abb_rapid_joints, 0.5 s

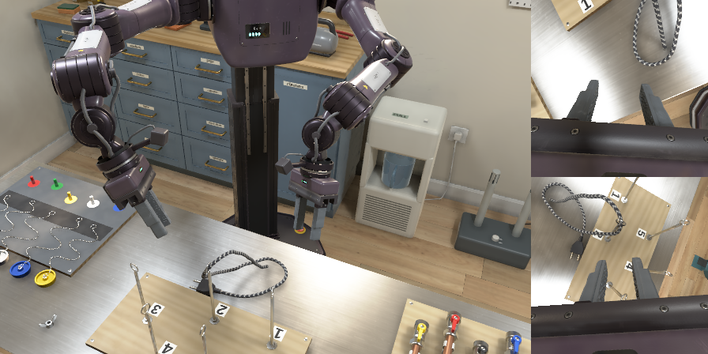R joints 94 42 -86 45 -75 19 14, 692 -337 251, 33 38 -86, 94 -19 27, 30. L joints 69 6 -64 58 -71 -35 51, 641 -44 128, 34 -20 -92, -91 -31 -27, 50. Torso joints 810. Camera 1345 -299 841, -77 18 -61, 23 97 0
T_ROB_R: MoveAbsJ [94.4,42.1,-85.9,44.7,-75.5,18.6,13.8], vmax, fine, tool0;
T_ROB_R: g_MoveTo 29.8;
T_ROB_L: MoveAbsJ [69.0,5.8,-63.6,58.0,-71.1,-35.2,50.8], vmax, fine, tool0;
T_ROB_L: g_MoveTo 49.9;
Set_torso [810.0];

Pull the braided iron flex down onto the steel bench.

Stop;
